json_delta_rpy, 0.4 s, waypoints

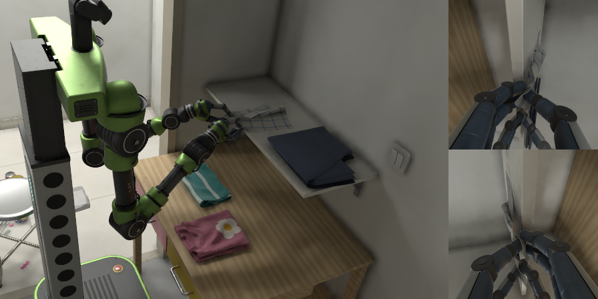R 607 -42 1086, 92 32 -23, -21 -9 -97, 0, tips 0 -4 146, 12 3 147, -12 4 147. L 608 36 1088, 91 -33 -24, 22 -10 97, 0, tips 0 6 146, 12 -5 148, -12 -4 147. Base. Camera -274 -1381 2104, 43 69 -58, 88 -46 10

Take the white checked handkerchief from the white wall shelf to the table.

{"right": {"position": {"x": 2.3, "y": -0.8, "z": 11.4}, "rotation": {"roll": 0.1, "pitch": -0.5, "yaw": 0.0}, "thumb": {"thumb_x": 0.0, "thumb_y": 24.3, "thumb_z": -15.1}, "index": {"index_x": 0.0, "index_y": -20.5, "index_z": -11.4}, "middle": {"middle_x": 0.0, "middle_y": -19.6, "middle_z": -10.5}}, "left": {"position": {"x": 2.7, "y": 2.3, "z": 10.4}, "rotation": {"roll": 0.1, "pitch": -0.4, "yaw": 0.5}, "thumb": {"thumb_x": 0.0, "thumb_y": -25.3, "thumb_z": -15.0}, "index": {"index_x": 0.0, "index_y": 20.4, "index_z": -11.2}, "middle": {"middle_x": 0.0, "middle_y": 18.9, "middle_z": -10.1}}, "base": {"forward": 0.1, "left": 0.0, "turn_left": 0.0}}
